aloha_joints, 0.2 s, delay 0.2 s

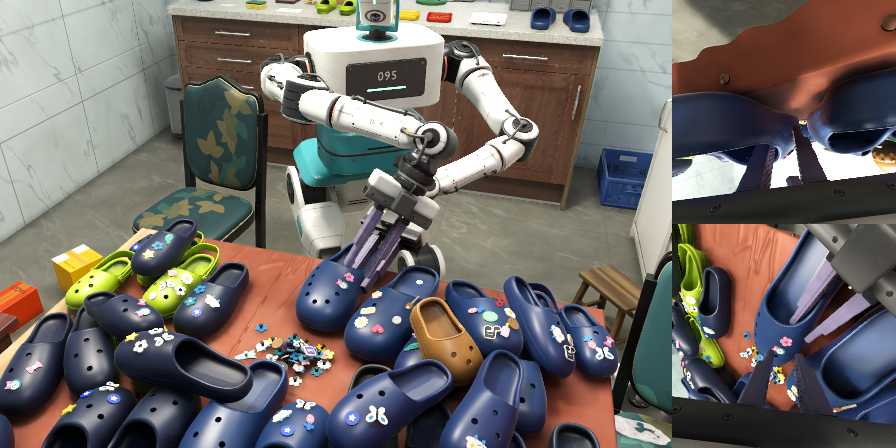R joints 101 6 -105 46 76 -103 52, 631 -223 101, 11 -56 -82, 32 80 -50, 31. L joints 71 6 -91 78 -161 26 -122, 598 -214 38, 58 -73 -36, 78 62 0, 27. Torso joints 96. Camera 1475 -512 732, -82 24 -52, 28 96 0
[1.247, 0.105, -1.586, 1.365, -2.802, 0.448, -2.127, 0.21, 1.755, 0.098, -1.831, 0.808, 1.323, -1.799, 0.915, 0.24, 0.096]

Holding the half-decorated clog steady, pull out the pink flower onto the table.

[1.256, 0.103, -1.592, 1.362, -2.782, 0.449, -2.131, 0.18, 1.748, 0.118, -1.830, 0.844, 1.320, -1.795, 0.935, 0.24, 0.096]
